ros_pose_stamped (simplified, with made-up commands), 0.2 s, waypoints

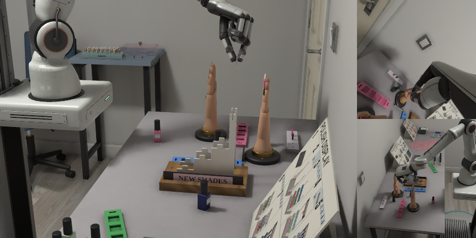R 603 206 287, 7 -33 -94, 99 -6 10, 0, tips 22 56 176, 24 75 179, 9 64 89, -14 61 80, -31 60 72. Base. Camera 693 -1384 627, -17 93 -33, 98 17 -1
pose: {position: {x: 0.6026, y: 0.2057, z: 0.2870}, orientation: {x: 0.722, y: 0.670, z: -0.088, w: 0.150}}
gripper: {position: 0.0000}
thumb: {thumb_x: 0.0217, thumb_y: 0.0556, thumb_z: 0.1761}
index: {index_x: 0.0241, index_y: 0.0751, index_z: 0.1785}
middle: {middle_x: 0.0090, middle_y: 0.0640, middle_z: 0.0888}
ring: {ring_x: -0.0142, ring_y: 0.0610, ring_z: 0.0797}
little: {little_x: -0.0314, little_y: 0.0597, little_z: 0.0721}
base: {forward: 0.0000, left: 0.0000, turn_left: 0.000}

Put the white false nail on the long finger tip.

pose: {position: {x: 0.5530, y: 0.2168, z: 0.2972}, orientation: {x: 0.721, y: 0.669, z: -0.087, w: 0.156}}
thumb: {thumb_x: 0.0223, thumb_y: 0.0650, thumb_z: 0.1731}
index: {index_x: 0.0254, index_y: 0.0654, index_z: 0.1753}
middle: {middle_x: 0.0090, middle_y: 0.0640, middle_z: 0.0886}
ring: {ring_x: -0.0144, ring_y: 0.0613, ring_z: 0.0795}
little: {little_x: -0.0308, little_y: 0.0597, little_z: 0.0721}
base: {forward: -0.0001, left: -0.0002, turn_left: 0.000}
